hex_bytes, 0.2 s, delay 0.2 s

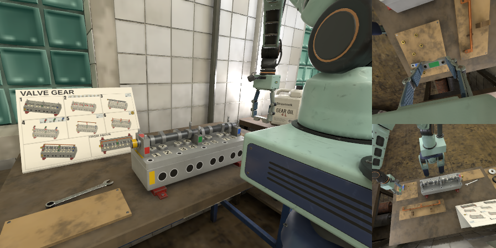R 356 185 853, 0 100 1, -53 -1 85, 71. Base. Camera 1159, 1 27 96, 100 -2 0

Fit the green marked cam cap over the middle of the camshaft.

A847E27398008008008DF800800800
